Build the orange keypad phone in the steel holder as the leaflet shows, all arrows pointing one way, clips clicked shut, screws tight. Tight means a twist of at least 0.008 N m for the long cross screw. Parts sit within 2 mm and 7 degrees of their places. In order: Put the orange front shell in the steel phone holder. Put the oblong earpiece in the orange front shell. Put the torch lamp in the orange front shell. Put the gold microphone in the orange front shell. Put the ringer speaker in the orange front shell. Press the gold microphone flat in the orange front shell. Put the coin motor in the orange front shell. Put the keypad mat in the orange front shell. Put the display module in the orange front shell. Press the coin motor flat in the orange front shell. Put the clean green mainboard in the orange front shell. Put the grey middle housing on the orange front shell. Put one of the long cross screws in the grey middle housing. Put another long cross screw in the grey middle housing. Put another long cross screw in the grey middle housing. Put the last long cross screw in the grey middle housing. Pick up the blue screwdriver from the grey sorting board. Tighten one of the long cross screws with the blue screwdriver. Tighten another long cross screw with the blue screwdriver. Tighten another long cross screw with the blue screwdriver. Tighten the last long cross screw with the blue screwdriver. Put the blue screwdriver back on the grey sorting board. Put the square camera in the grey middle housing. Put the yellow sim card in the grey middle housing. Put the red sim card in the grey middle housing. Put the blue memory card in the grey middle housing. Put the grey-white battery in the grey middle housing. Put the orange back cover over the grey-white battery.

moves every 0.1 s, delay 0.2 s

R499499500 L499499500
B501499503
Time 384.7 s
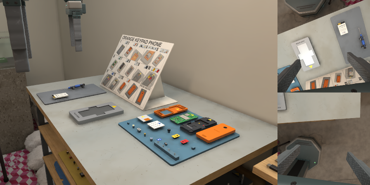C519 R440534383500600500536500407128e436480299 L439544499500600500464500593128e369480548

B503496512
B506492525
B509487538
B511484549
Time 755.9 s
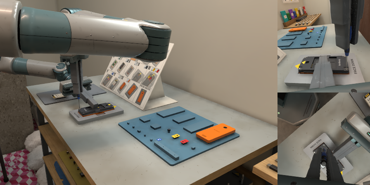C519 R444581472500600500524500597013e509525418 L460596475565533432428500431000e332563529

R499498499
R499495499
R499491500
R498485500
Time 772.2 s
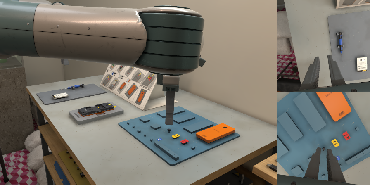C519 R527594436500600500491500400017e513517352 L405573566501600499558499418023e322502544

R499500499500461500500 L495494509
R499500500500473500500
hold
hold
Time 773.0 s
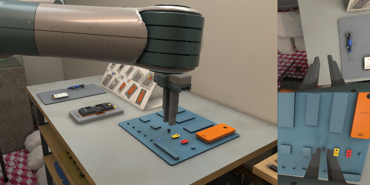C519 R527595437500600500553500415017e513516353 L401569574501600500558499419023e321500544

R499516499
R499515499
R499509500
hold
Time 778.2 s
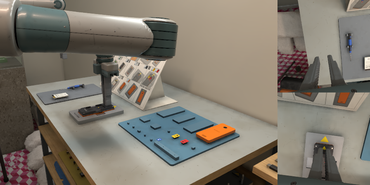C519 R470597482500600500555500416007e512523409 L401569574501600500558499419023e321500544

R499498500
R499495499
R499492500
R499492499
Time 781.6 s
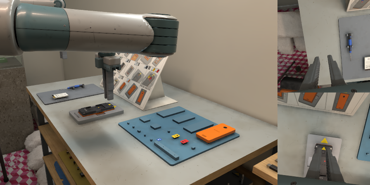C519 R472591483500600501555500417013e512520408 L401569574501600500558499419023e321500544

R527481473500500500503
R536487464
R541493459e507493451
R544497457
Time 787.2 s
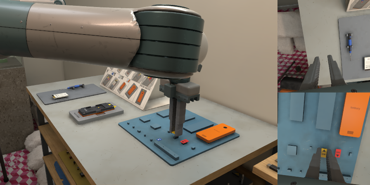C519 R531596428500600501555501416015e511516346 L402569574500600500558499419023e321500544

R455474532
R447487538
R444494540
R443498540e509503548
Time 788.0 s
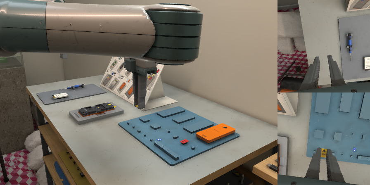C519 R500586451500600500555500416015e516515365 L401569574501600500558499419023e321500544

R443499540e498505563
R444500540e495506564
R445504539e492507563
R451512534e490508557
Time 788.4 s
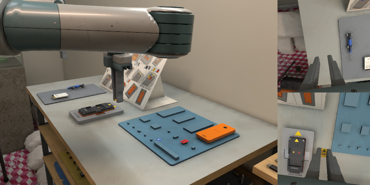C519 R478586467500600500555500416015e516517391 L401569574501600500558499419023e321500544

R460519527e489512547
R475524516
R488524508
R496517501
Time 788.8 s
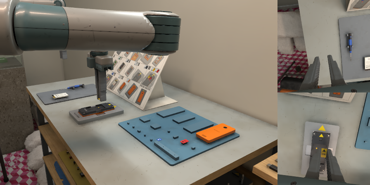C519 R464591477500600499555500416015e513519406 L401569575501600500558499419023e321500544

hold
hold
hold
R499501500500499499500
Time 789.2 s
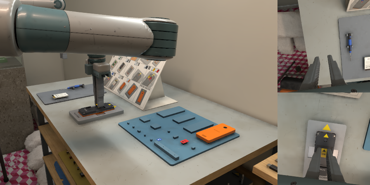C519 R463596478499600500555500416015e512523409 L401569574501600500558499419023e321500544

R499504500
R499505499
R499504499
R499503499
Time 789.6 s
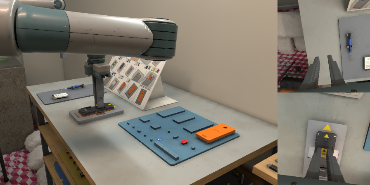C519 R462598478500600500555500417015e512523409 L401569574501600500558499419023e321500544

R499502499
hold
hold
hold
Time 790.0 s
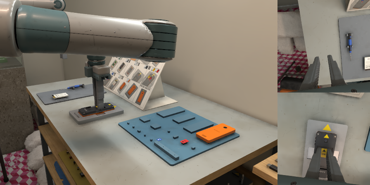C519 R462599478500600500555500417015e512524409 L401569574501600500558499419023e321500544

hold
hold
R500500499
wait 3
R499499499500500500510
R499499499500500500504
R499498499
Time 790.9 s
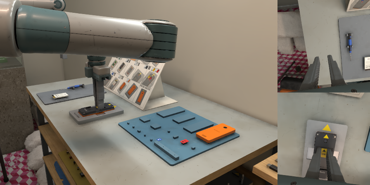C519 R463599478500600500555500417015e512524409 L401569574501600500558499419023e321500544

R499496499
R499493500
R499491500
R499490500
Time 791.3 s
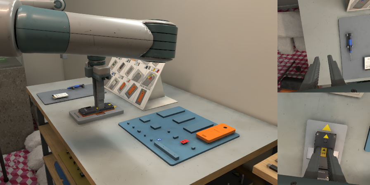C519 R463599478500600500555500417019e512524409 L401569574501600500558499419023e321500544

R499492499
hold
hold
hold
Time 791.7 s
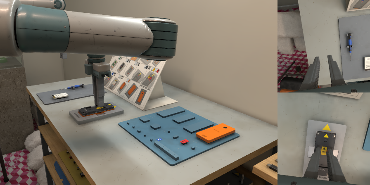C519 R463596478500600500555500417019e512523409 L401569574501600500558499419023e321500544

R498499501500500500519
R496500503500500500523
R494500504
R494500504
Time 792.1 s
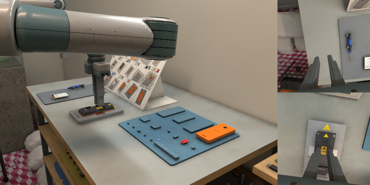C519 R462596478500600500555500417042e512523409 L401569574501600500558499419023e321500544

R495499503
R496500502
R497503501
R498506500
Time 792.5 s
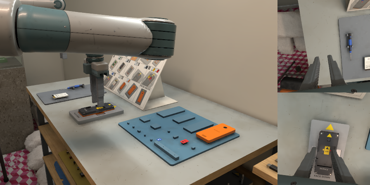C519 R461596479500600500555500417042e511523411 L401569574501600500558499419023e321500544

R498507500
R499506500
R499504499
R499503499
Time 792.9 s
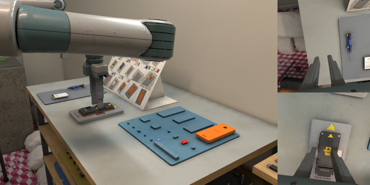C519 R460598480500600500555500417042e511524412 L401569574501600500558499419023e321500544

hold
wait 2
R498499500
R497498501
R496498503
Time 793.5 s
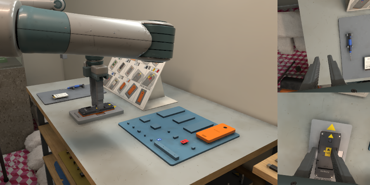C519 R460599480500600500555500417042e511525412 L401569574501600500558499419023e321500544

R496498504
R496499505
R496499504
R497499504
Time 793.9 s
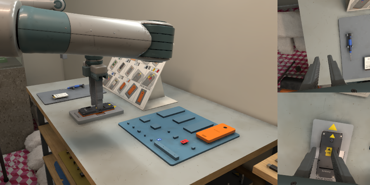C519 R459599481500600500555500417042e510525414 L401569574501600500558499419023e321500544

hold
R498499501
R499497500
R499495499
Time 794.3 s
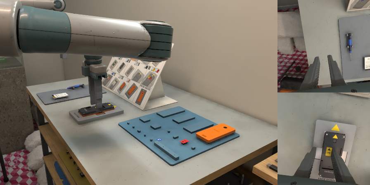C519 R459599482500600500555500417042e510525415 L401569574501600500558499419023e321500544

R499493499
R499491499
R500489500
R501487501
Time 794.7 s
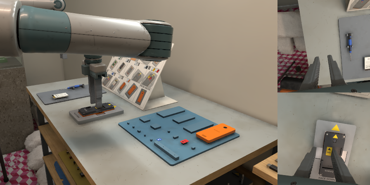C519 R458597482500600500555500417042e510524415 L401569574501600500558499419023e321500544

R503489502
R505491504
R504495503
hold
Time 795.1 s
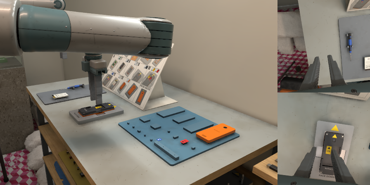C519 R459594483500600500555500417042e510522415 L401569574501600500558499419023e321500544

hold
hold
R504490496
R509481491
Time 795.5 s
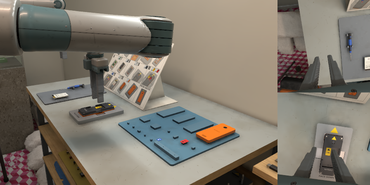C519 R460593484500600500555500417042e510522415 L401569574501600500558499419023e321500544

R521478481
R531482471500500500497e512488460
R541488464500500500497e513489449
R546493459
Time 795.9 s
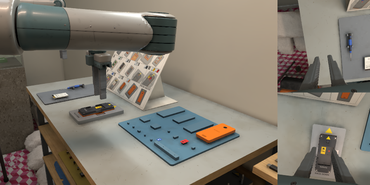C519 R465588480500600500555500417042e512520411 L401569575501600499558499419023e321500544

R549497457
R550499457499500500496
R549499457
R549499457500500500497
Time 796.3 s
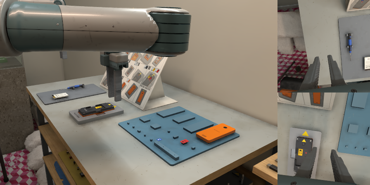C519 R481586466500600501555501417035e516517391 L401569574501600500558499419023e321500544

R549499457500499499500
R549499457500499499497e495493449
R549499457
R549498457
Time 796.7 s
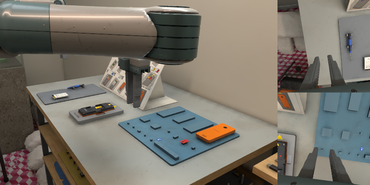C519 R501586449500600500556501417029e516516365 L401569574501600500558499419023e321500544

R549499457
R549499457499500499495
R549501457
R547504458
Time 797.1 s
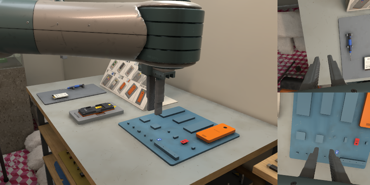C519 R517586436500600500556501417024e513514353 L401569574501600500558499419023e321500544

R541512463
R533520470
R520525481
R510525491
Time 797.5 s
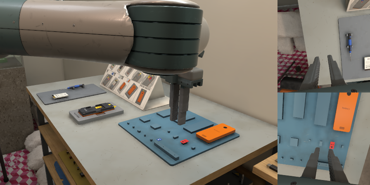C519 R535590421500600500556500417024e509514340 L401569574501600500558499419023e321500544

R502517497
hold
hold
hold
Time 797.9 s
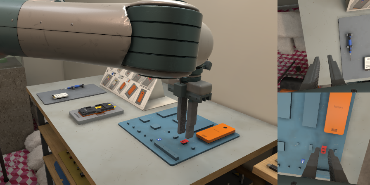C519 R537597419500600500556500417024e509515340 L401569574501600500558499419023e321500544

hold
hold
R499506500501501500500
R499513500501502500500
R499516500
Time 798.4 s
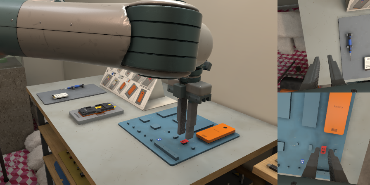C519 R537597419500600500556500417024e509515340 L401569574501600500558499419023e321500544

R499514500500501500500
R499508500
hold
hold
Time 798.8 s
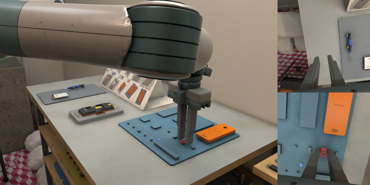C519 R537602419500600500555500416024e509516341 L401569574501600500558499419023e321500544

hold
hold
R499499499500500500497
hold
hold
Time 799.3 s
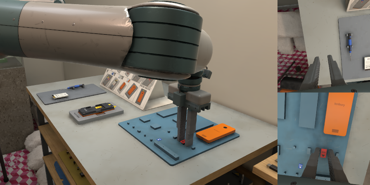C519 R538603419500600500555500416024e509516341 L401569574501600500558499419023e321500544

R498499500500500500497
hold
R498498500500500500497
hold
